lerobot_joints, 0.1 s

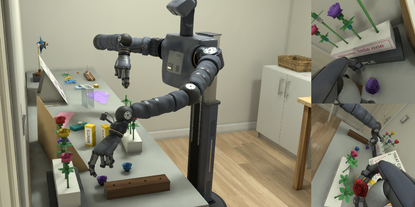R joints 94 41 -80 129 78 -68 38, 407 -25 279, 0 0 -100, 59 81 0, 38, tips 15 18 125, 24 71 125, 6 71 125, -10 40 63, -21 39 57. L joints 68 32 -66 41 53 -50 28, 755 377 69, 0 0 -100, -97 -24 0, 74, tips 15 -2 124, 24 -91 125, 6 -91 126, -10 -40 66, -21 -39 59. Torso joints 707. Base. Camera 1362 1549 732, -56 -77 -29, -81 58 2
{"right_j1.pos": 93.5, "right_j2.pos": 40.5, "right_j3.pos": -79.6, "right_j4.pos": 128.8, "right_j5.pos": 78.0, "right_j6.pos": -68.2, "right_j7.pos": 37.9, "right_grip.pos": 40, "right_thumb_x.pos": 15.1, "right_thumb_y.pos": 18.3, "right_thumb_z.pos": 124.6, "right_index_x.pos": 24.0, "right_index_y.pos": 71.4, "right_index_z.pos": 125.0, "right_middle_x.pos": 6.0, "right_middle_y.pos": 71.2, "right_middle_z.pos": 125.3, "right_ring_x.pos": -9.9, "right_ring_y.pos": 40.2, "right_ring_z.pos": 63.5, "right_little_x.pos": -21.0, "right_little_y.pos": 39.2, "right_little_z.pos": 57.4, "left_j1.pos": 68.2, "left_j2.pos": 31.5, "left_j3.pos": -66.3, "left_j4.pos": 40.8, "left_j5.pos": 52.7, "left_j6.pos": -49.6, "left_j7.pos": 27.5, "left_grip.pos": 77, "left_thumb_x.pos": 14.9, "left_thumb_y.pos": -2.5, "left_thumb_z.pos": 123.9, "left_index_x.pos": 23.7, "left_index_y.pos": -91.3, "left_index_z.pos": 125.0, "left_middle_x.pos": 6.1, "left_middle_y.pos": -91.3, "left_middle_z.pos": 125.6, "left_ring_x.pos": -9.8, "left_ring_y.pos": -39.9, "left_ring_z.pos": 66.3, "left_little_x.pos": -20.8, "left_little_y.pos": -38.8, "left_little_z.pos": 59.4, "t1.pos": 706.8, "forward.pos": 0.0, "left.pos": 0.0, "turn_left.pos": 0.0}

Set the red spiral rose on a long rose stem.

{"right_j1.pos": 93.4, "right_j2.pos": 40.1, "right_j3.pos": -79.5, "right_j4.pos": 128.7, "right_j5.pos": 77.9, "right_j6.pos": -68.1, "right_j7.pos": 38.0, "right_grip.pos": 36, "right_thumb_x.pos": 15.1, "right_thumb_y.pos": 20.7, "right_thumb_z.pos": 124.4, "right_index_x.pos": 23.9, "right_index_y.pos": 70.4, "right_index_z.pos": 124.8, "right_middle_x.pos": 6.0, "right_middle_y.pos": 70.1, "right_middle_z.pos": 125.2, "right_ring_x.pos": -10.0, "right_ring_y.pos": 40.3, "right_ring_z.pos": 63.6, "right_little_x.pos": -20.6, "right_little_y.pos": 39.2, "right_little_z.pos": 57.4, "left_j1.pos": 68.2, "left_j2.pos": 31.6, "left_j3.pos": -66.3, "left_j4.pos": 40.9, "left_j5.pos": 52.7, "left_j6.pos": -49.7, "left_j7.pos": 27.6, "left_grip.pos": 77, "left_thumb_x.pos": 15.0, "left_thumb_y.pos": -2.2, "left_thumb_z.pos": 123.8, "left_index_x.pos": 23.6, "left_index_y.pos": -91.5, "left_index_z.pos": 125.0, "left_middle_x.pos": 6.0, "left_middle_y.pos": -91.5, "left_middle_z.pos": 125.2, "left_ring_x.pos": -10.0, "left_ring_y.pos": -40.1, "left_ring_z.pos": 65.7, "left_little_x.pos": -21.0, "left_little_y.pos": -38.8, "left_little_z.pos": 59.0, "t1.pos": 706.8, "forward.pos": 0.0, "left.pos": 0.0, "turn_left.pos": 0.0}
